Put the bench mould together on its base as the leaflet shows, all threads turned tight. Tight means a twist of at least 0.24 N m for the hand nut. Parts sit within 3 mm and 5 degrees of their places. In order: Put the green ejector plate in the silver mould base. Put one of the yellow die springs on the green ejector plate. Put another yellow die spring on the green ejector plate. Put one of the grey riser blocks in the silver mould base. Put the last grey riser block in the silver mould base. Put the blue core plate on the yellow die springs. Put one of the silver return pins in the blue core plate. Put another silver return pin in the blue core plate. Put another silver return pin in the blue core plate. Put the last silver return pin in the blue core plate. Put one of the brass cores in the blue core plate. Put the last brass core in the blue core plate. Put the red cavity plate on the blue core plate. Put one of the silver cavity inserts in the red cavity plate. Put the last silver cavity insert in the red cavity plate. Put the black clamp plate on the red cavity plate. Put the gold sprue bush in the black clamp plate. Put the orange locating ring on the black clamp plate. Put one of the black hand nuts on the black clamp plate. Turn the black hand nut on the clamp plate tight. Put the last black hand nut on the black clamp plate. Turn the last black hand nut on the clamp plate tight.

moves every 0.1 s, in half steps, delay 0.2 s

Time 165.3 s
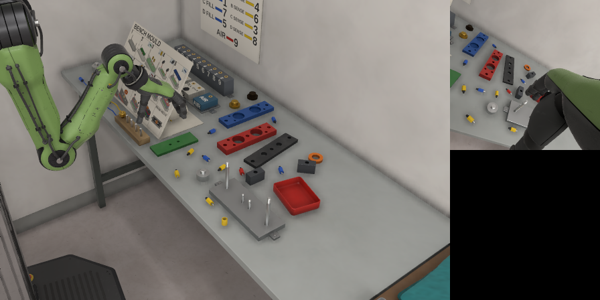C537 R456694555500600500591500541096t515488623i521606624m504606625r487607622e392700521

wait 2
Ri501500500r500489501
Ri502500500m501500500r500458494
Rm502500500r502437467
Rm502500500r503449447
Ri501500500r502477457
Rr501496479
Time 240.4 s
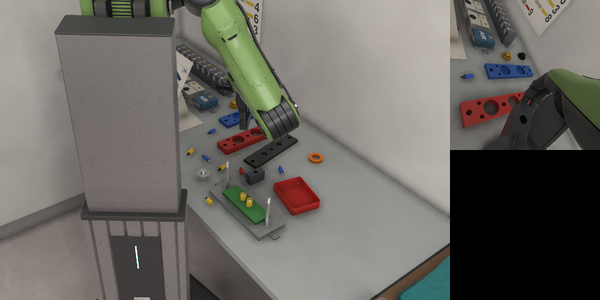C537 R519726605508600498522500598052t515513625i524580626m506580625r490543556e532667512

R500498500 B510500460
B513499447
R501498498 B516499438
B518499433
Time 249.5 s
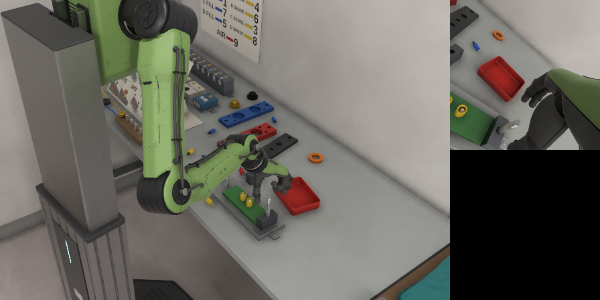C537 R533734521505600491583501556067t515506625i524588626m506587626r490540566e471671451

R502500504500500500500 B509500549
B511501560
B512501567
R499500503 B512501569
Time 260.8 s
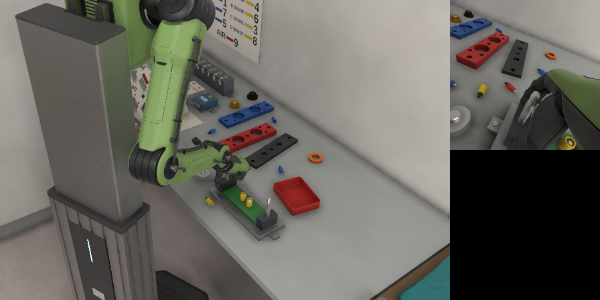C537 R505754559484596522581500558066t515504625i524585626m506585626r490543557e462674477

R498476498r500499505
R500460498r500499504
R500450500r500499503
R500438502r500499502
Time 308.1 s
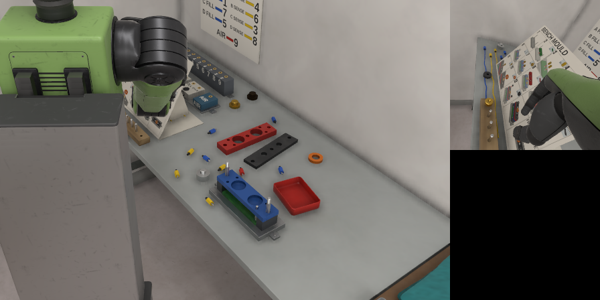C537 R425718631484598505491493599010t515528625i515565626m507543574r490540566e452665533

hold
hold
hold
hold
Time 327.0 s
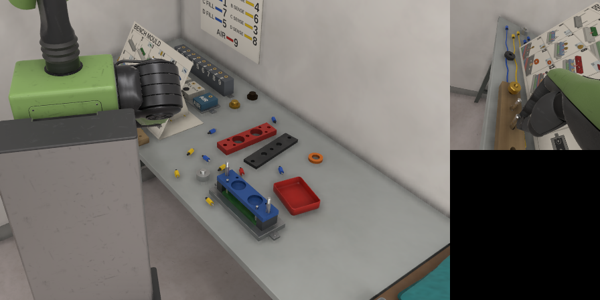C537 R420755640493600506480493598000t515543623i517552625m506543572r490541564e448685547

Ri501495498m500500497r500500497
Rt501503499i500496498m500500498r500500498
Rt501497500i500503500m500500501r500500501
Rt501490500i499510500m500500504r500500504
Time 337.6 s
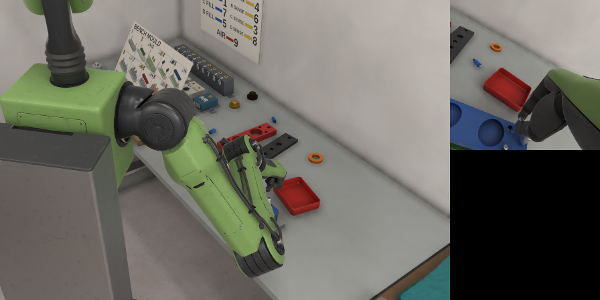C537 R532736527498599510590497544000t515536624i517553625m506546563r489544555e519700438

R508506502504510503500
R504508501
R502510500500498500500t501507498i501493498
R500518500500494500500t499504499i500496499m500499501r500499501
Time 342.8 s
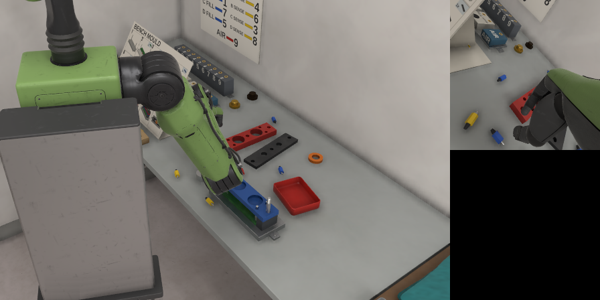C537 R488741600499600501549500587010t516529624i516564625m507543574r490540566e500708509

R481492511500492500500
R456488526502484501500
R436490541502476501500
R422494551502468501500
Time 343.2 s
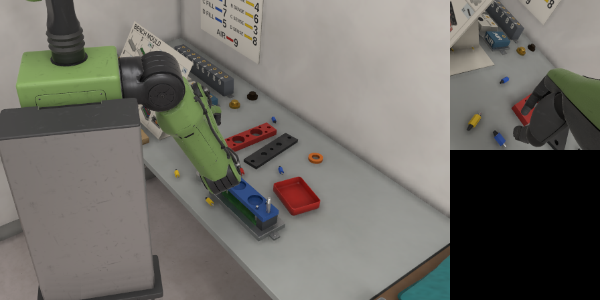C537 R484740603498600501544499590010t516529624i516564625m507543574r490540566e496709511

R413496550504464501500
R411500544504464501500
R407500541507464500500
R403500544507466500500
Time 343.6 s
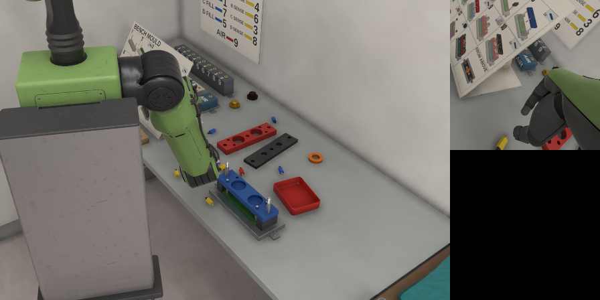C537 R466739613498600503520498598010t516529624i516564625m507543574r490540566e481711519

R406502550504468501500
R409506560503472499500
R413510565500476500500
R415512566500478500500
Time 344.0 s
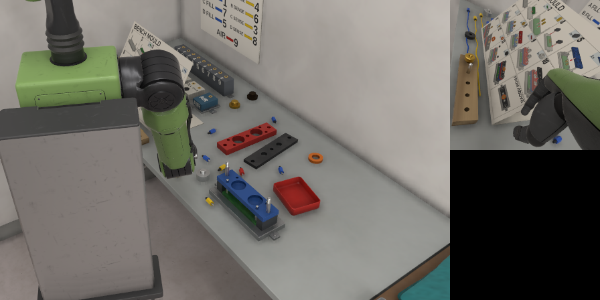C537 R444740626497600505493494600010t516529624i516564625m507543574r490540566e466708528

R411510561500478500500
R408510554503478499500
R417510548506480499500
R429514541504482498500
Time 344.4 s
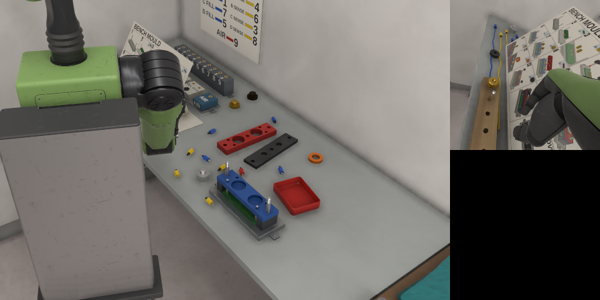C537 R427742638497600505478494597010t516529624i516564625m507543574r490540566e453699542

R448514530503488499500
R468512519503494499500
R486508507
R494502501500500500500
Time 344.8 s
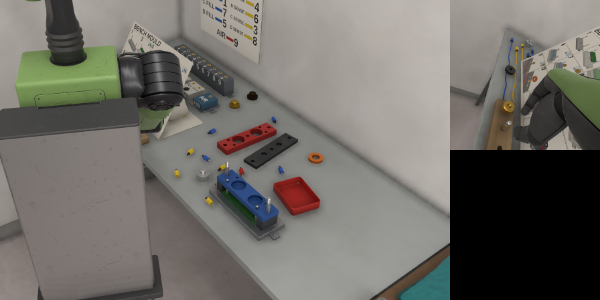C537 R415745645497600507468493595010t516529624i516564625m507543574r490540566e446691550

R498500499500500500500
R500500500
R500504500
R502516501
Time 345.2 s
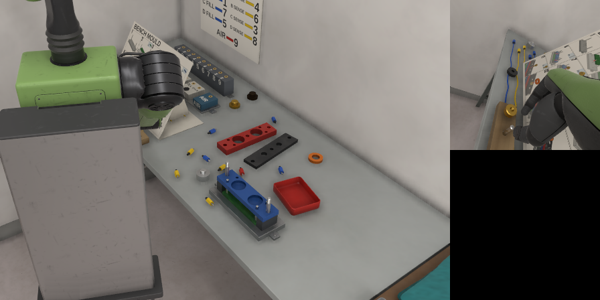C537 R414745646497600507468493594010t516529624i516564625m507543574r490540566e446690551

R502526504
R501532506500502500500
R499532504
R500528500
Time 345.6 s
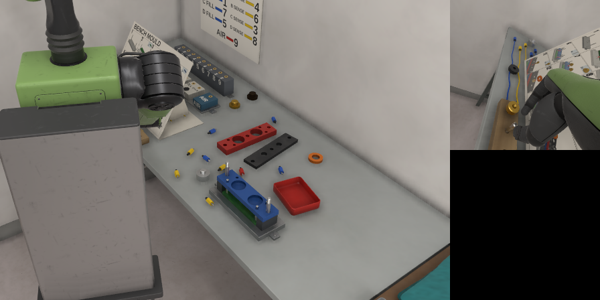C537 R414750646497600507469493595010t516529624i516564625m507543574r490540566e446688553

R501520498
hold
R500502500
hold
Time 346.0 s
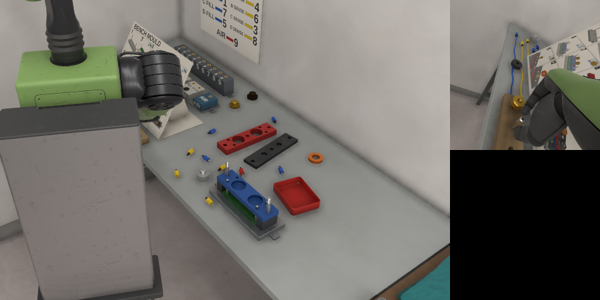C537 R414755646497600507469493595010t516529624i516564625m507543574r490540566e446686554

hold
Rt500503500i500497500
Rt500504500i500496500
hold
Rt499504500i500496500
Rt499503500i500496500
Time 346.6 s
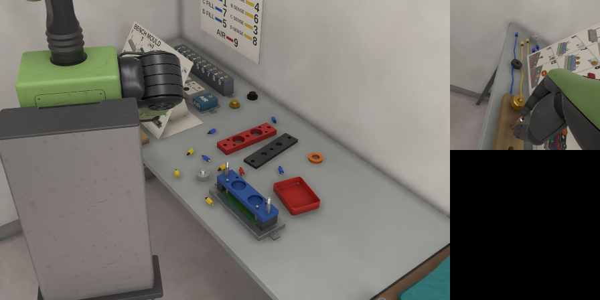C537 R414755646497600507469493595005t516532624i516561625m507543574r490540566e446686554

Rt499503500i500496500
Rt500504500i501495500
Rt500504500i500495500
Rt501500500
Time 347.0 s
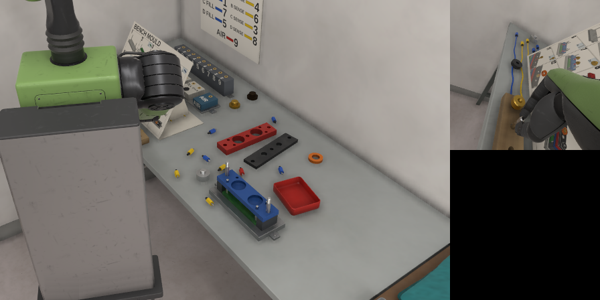C537 R414755646497600507469493595000t515535624i516557626m507543574r490540566e446686554

Rt501503498i501496498m500500499r500500499
Rt501508497i501492496m500500497r500500497
Rt501513496i502491496
Rm500500497r500500497
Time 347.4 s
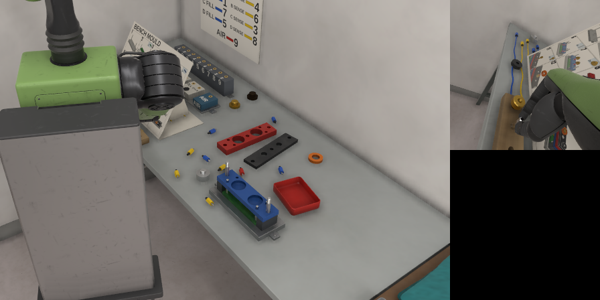C537 R414755646497600507469493595000t515536624i516554625m507544573r490540564e446686554

Rt501510497m500500497r500500497
Rt501508498i501492497m500500497r500500497
Rt500504499i500495498m500500497r500500497
Rt500503499i500496499m500500497
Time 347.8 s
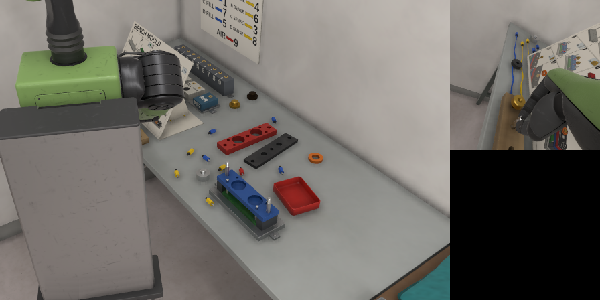C537 R414755646497600507469493595000t515537624i517555625m507544569r490540561e446686554

R500496500r500501499
R500484500
R500470500t501504499
R507460497500502500500
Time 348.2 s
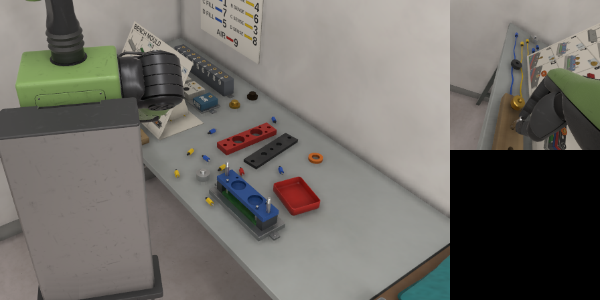C537 R414753646497600507469493595000t515536624i516555625m507544567r490541559e446687554

R521458490497504501500
R549468477497510501500
R571476466497516501500t501505498
R585484456493524503500t501506498i501495498
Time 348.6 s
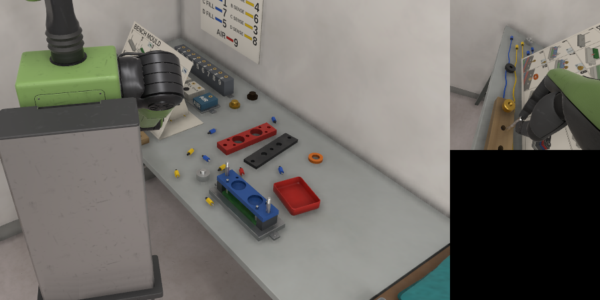C537 R422745643497600506474494596000t515536624i516555625m507544567r490541559e449693548

R588486451492528504500t501507498i501494498m500501499r500501499
R580488438492528504500t500508498i501492497m500501498r500501498
R573488426496524502500t501509498m500501497
R577490429501520498500t501510497i502490496r499501498
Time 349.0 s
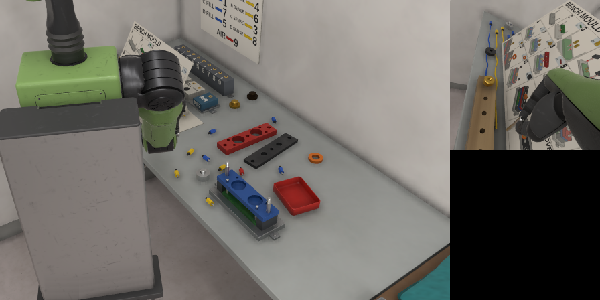C537 R439741631495600502493498600000t515537624i516555625m507545565r490542558e459704537

R584494436505518496500
R593502459502520494500t501510496i502489496m500500499
R600508480497524493500i501490497
R595510494493528496500t501509497i501492497r500500499
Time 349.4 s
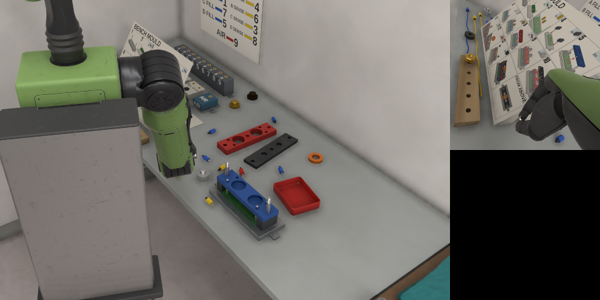C537 R455740619497600505506495600000t515538624i517554625m507545563r489543556e473710524

R590508495491532499500t501505499i501495498
R580506484491532499500t501504499i501496498m500500501r500500501
R571504473494528498500i501496499m500499502r500499502
R555504472497520498500m500499503r501499503
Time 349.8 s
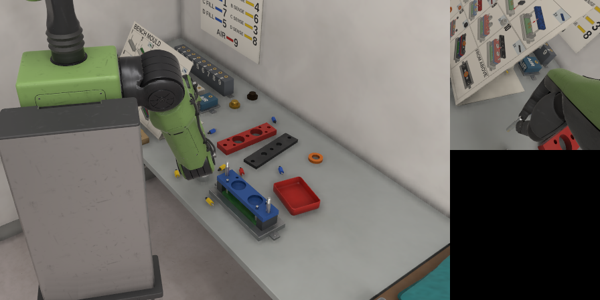C537 R476742616500600499531501595000t515537624i517555625m507545563r489543556e485708523

R541504479499514497500
R522504488
hold
R500500500
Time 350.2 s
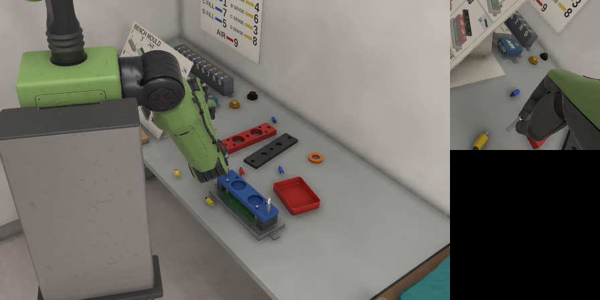C537 R484743612500600499539501592000t515537624i517555626m507544566r490542559e491708520

hold
hold
hold
B496500496
B485500487
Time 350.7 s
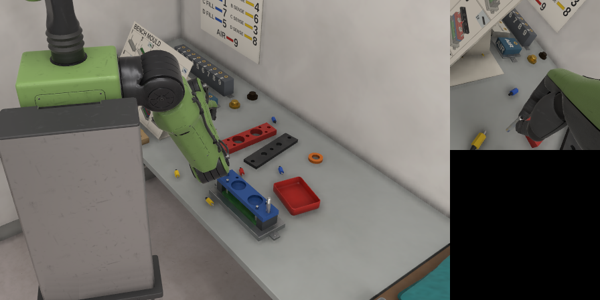C537 R484743612501600498539501592000t515537624i517555626m507544566r490542559e492708520

B474501477
B473501474
R503496492 B483500483
R498500503
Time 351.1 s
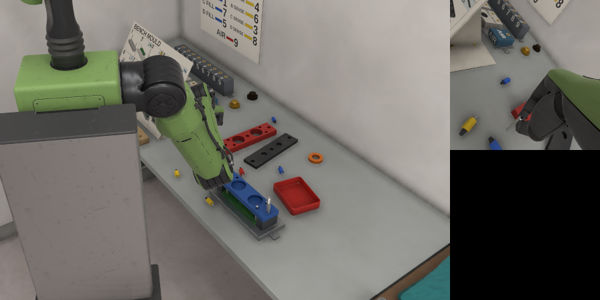C537 R493743600501600498544501590000t515537624i517555626m507544566r490542559e496708508

hold
hold
hold
hold
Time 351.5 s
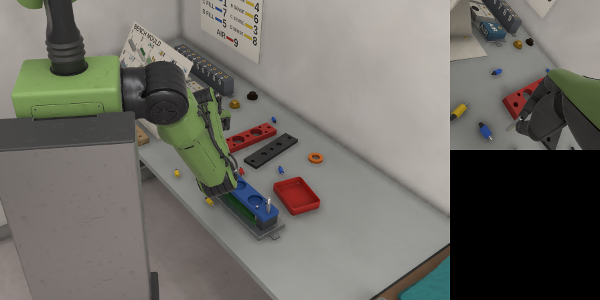C537 R494744600501600498545501590000t515537624i517555626m507544566r490542559e497708506

R500498496
hold
hold
hold
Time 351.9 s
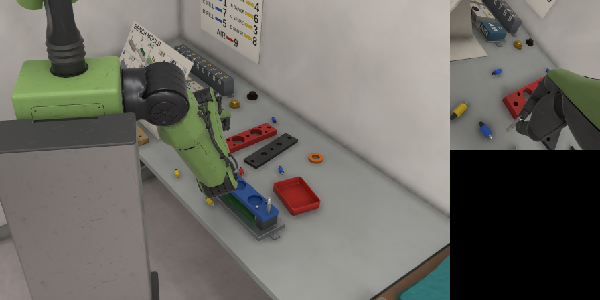C537 R495743599501600498545501590000t515537624i517555626m507544566r490542559e497708506

R504478489501504498500
R508458475501508498500
R517454452502512497500
R525458429504518498500t502505499i500494498
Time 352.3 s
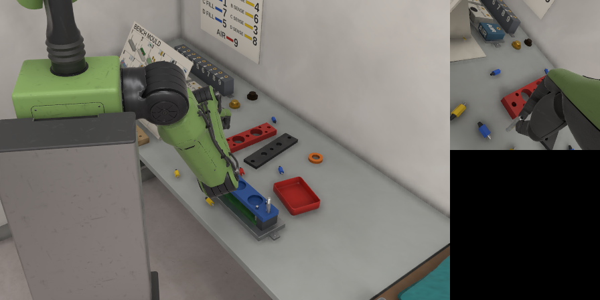C537 R496737595501600499548500588000t515537624i517555626m507544566r490542559e499707504

R531468411504522498500t502506498i501493497
R533476404504522498500t502508498i501492497m500501499r499500499
R534488402505520496500t501509497i501492497m500501498r499501498
R535496405505518496500t501510497i501491497
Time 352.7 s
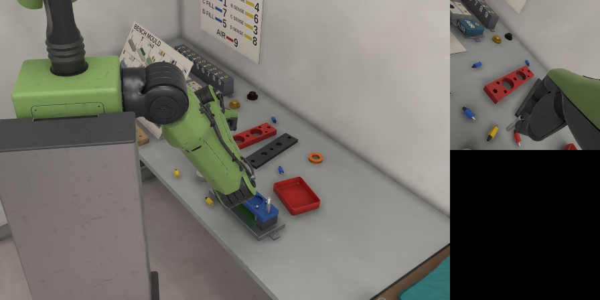C537 R502731579503600502559496580000t516537624i516554625m507544566r490542559e511705491

R533506411504516498500t501510497m500500498r500501498
R529514422501512498500
R521522445499508502500t500508497i502492497
R510526467
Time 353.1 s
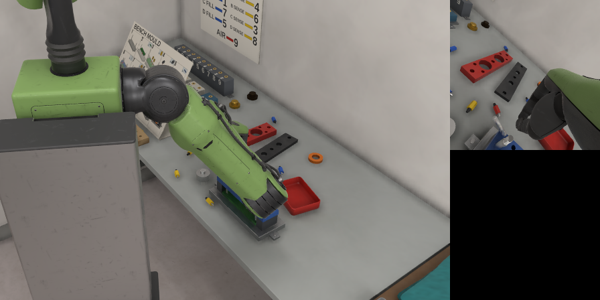C537 R509732559506600505568493573000t516541623i517551624m507545564r489543556e527694475

R504518486t499501501i500499501m499499511r501497510
R500506496
Rt499502501
Rt500501499i500497499
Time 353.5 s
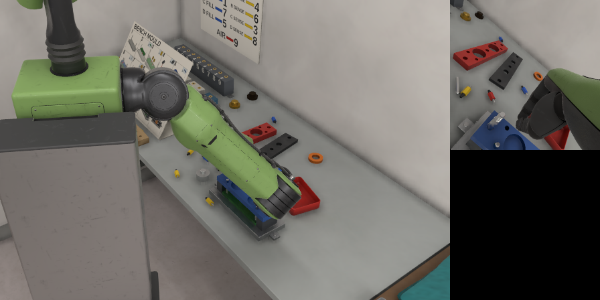C537 R511736555505600504569494572000t515540624i517552626m506543572r490540563e530690471

Rt500505498i501494498m500500499r500500499
Rm500500497r499500498
Rt500500501i500504501m500500498
Rt499483503i498523503r500500499
R500500500t499471503i497537502m500500502r500500501
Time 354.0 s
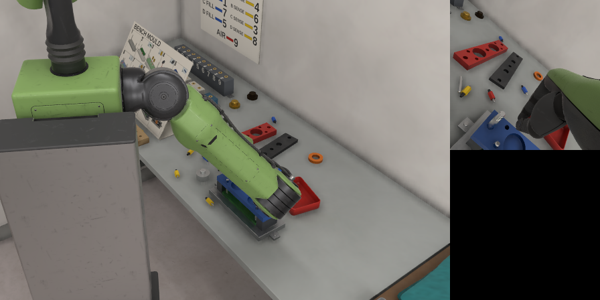C537 R511736555505600504569494572000t515539624i517552626m506544572r490540564e530690471

Rt501461500i499545498r500500502
Rt501465497i500530497r500500502
Rt501475496i501519496m500500501
Rt500486497
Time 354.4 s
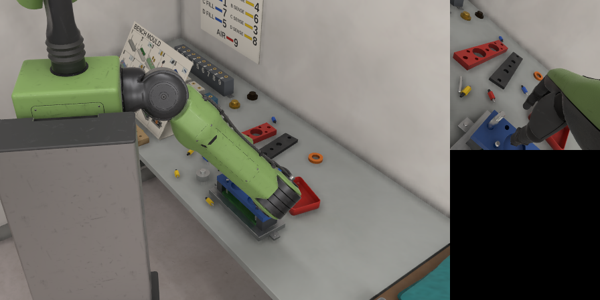C537 R511736555505600504569494572046t515507627i515593627m506544574r490540565e530690471

hold
hold
hold
R500492500e500490500
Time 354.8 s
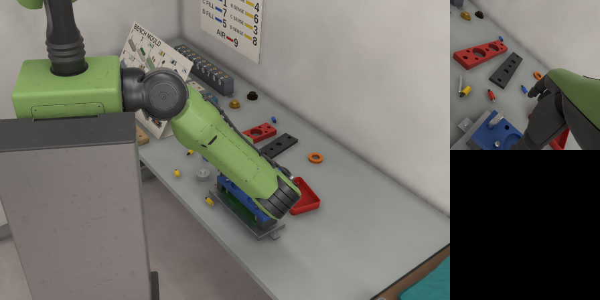C537 R511736555505600504569494572071t515488623i515605624m506544574r490540566e530690471

R500478500e500476500
R500462500e502462501
R500450500e503456502
R500446500e503452502
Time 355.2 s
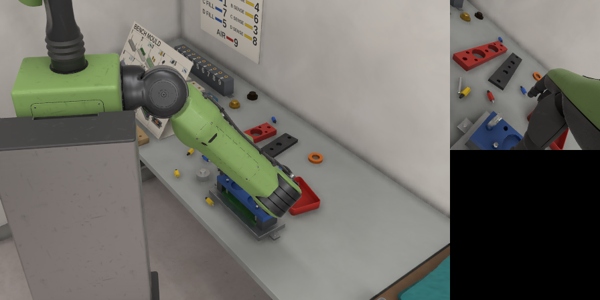C537 R511731555505600504569494572072t515488623i515605624m506544574r490540566e530686471

R500450500e502454501
R500452500e502454501
R500454500e500456500
R500454500e500456500
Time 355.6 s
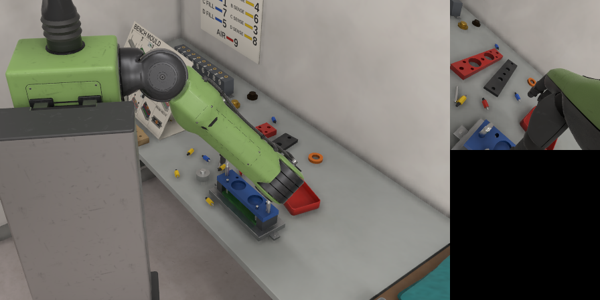C537 R511721555505600504569493572072t515488623i515605624m506544574r490540566e530675471

R500460500e499456497
R500472500e498464496
Re499482497
hold
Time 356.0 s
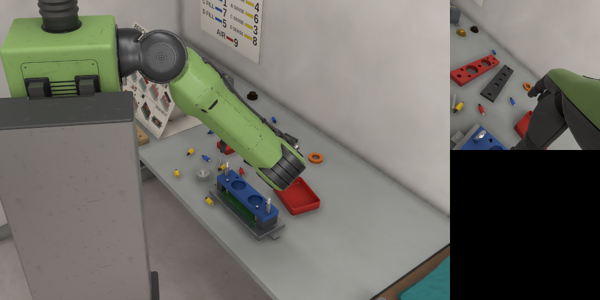C537 R511711555505600504569494572072t515488623i515605624m506544574r490540566e530666471

hold
hold
hold
hold
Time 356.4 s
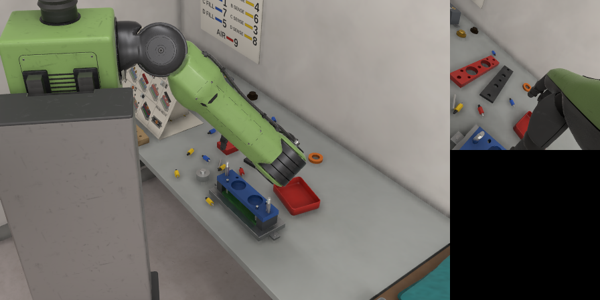C537 R511711555505600504569494572072t515488623i515605624m506544574r490540566e530666471

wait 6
R507494492498508499500t500513501i500493501
R515490483497518498500t500516500i500488501
R522494474497526498500t500516497i500488501
R526504467495532497500t500512491i500487492
